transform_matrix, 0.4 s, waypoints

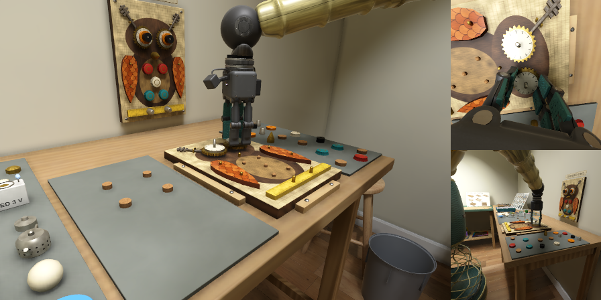R 708 -220 834, 0 0 -100, 91 -42 0, 42. Camera 288 202 1008, 69 -64 -34, -67 -74 3
matrix: 0.421 0.907 -0.003 0.708 0.907 -0.421 0.000 -0.220 -0.001 -0.003 -1.000 0.834; gripper: 0.042

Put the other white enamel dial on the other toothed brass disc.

matrix: 0.428 0.904 0.003 0.709 0.904 -0.428 0.000 -0.220 0.001 0.002 -1.000 0.830; gripper: 0.057
